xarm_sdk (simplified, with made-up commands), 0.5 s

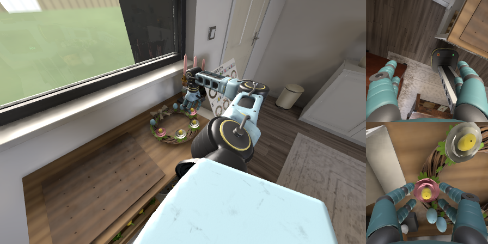R 271 -661 84, 0 0 -100, 47 88 0, 46, tips 19 -31 131, 19 31 131, -19 31 131, -19 -31 131. L 346 305 283, 0 0 -100, 0 -100 0, 112, tips 19 66 131, 19 -66 131, -19 -66 131, -19 66 131. Base. Head -67 45. Camera 84 -76 586, 27 -65 -71, -92 -39 0
right.set_servo_cartesian([270.8, -660.8, 83.9, -179.9, -0.2, 152.0])
right.set_gripper_position(350)
right.move_thumb(18.8, -31.2, 131.0)
right.move_index(18.6, 30.9, 131.3)
right.move_middle(-18.6, 31.2, 131.1)
right.move_ring(-18.6, -30.7, 131.2)
left.set_servo_cartesian([345.7, 305.3, 282.6, -179.9, 0.1, 0.0])
left.set_gripper_position(850)
left.move_thumb(18.6, 66.1, 131.0)
left.move_index(18.6, -66.1, 131.0)
left.move_middle(-18.6, -66.1, 131.0)
left.move_ring(-18.6, 66.1, 131.0)
base.move(0.0, 0.0, 0.0)
head.move(-66.9, 45.3)

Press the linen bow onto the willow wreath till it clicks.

right.set_servo_cartesian([286.3, -665.8, 84.1, -180.0, -0.3, 160.4])
right.set_gripper_position(352)
right.move_thumb(18.8, -31.8, 131.2)
right.move_index(18.6, 30.9, 131.5)
right.move_middle(-18.6, 31.9, 131.6)
right.move_ring(-18.6, -30.9, 131.4)
left.set_servo_cartesian([345.6, 305.3, 282.6, -180.0, 0.1, 0.0])
